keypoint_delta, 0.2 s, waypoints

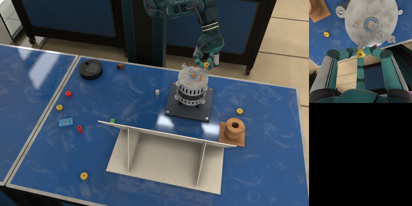R 201 794 837, 0 100 0, -47 0 88, 19, tips 0 -18 151, 15 9 151, -16 9 151. Base. Camera 981, -1 78 63, 100 1 0

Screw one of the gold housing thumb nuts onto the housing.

R500501501493499512506500486t500514493i482490490m518490490 B500500500
